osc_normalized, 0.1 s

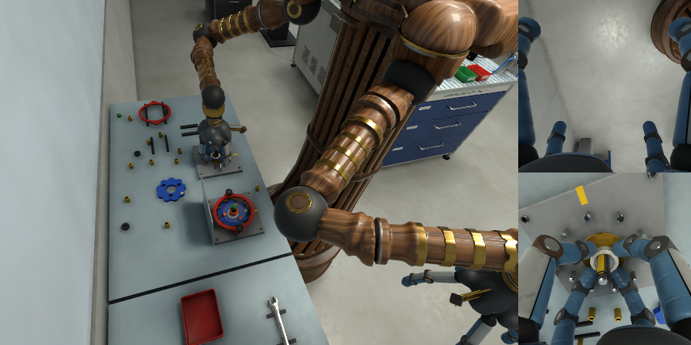R 443 -165 889, 0 0 -100, 96 29 0, 37, tips 0 -29 179, 29 -1 179, 0 28 179, -28 0 179. L 212 687 1111, 0 0 -100, 50 -87 0, 195, tips 0 110 179, 110 0 179, 0 -110 179, -110 0 179. Base. Camera 744 600 1763, -37 -53 -77, -87 48 9

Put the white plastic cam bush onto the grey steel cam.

[0.000, 0.000, 0.000, 0.000, 0.000, 0.000, 0.59, 0.000, 0.000, 0.000, 0.008, -0.001, -0.002, 0.000, 0.010, -0.003, -0.010, 0.000, -0.003, 0.000, 0.000, 0.000, 0.000, 0.000, 0.000, -1.00, 0.000, 0.000, 0.000, 0.000, 0.000, 0.000, 0.000, 0.000, 0.000, 0.000, 0.000, 0.000, 0.000, 0.000, 0.000]
